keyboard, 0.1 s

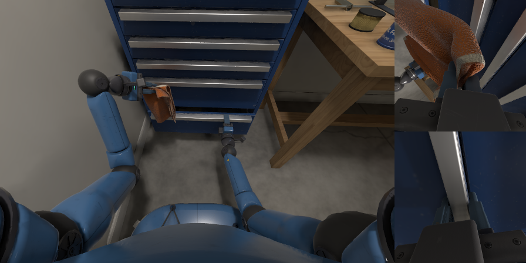R 166 696 582, 4 0 100, 0 -100 0, 29. L -182 416 506, 49 60 63, 11 -76 64, 14. Base. Head 0 55. Camera 872, 0 82 57, 100 0 0

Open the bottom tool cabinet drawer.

R> x29 L> x6
